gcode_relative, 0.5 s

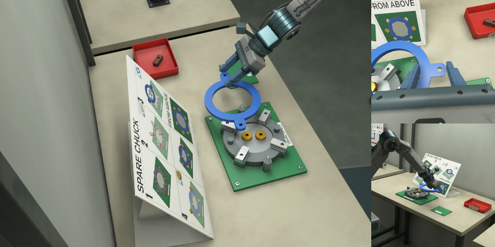R 645 -116 111, 69 5 -72, 8 -100 0, 54. Base. Camera 781 741 938, 0 -64 -77, -100 8 -6

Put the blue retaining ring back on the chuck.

G91 G1 X-34.3 Y82.9 Z-8.5 A-0.2 B-0.2 C5.3 S43.6
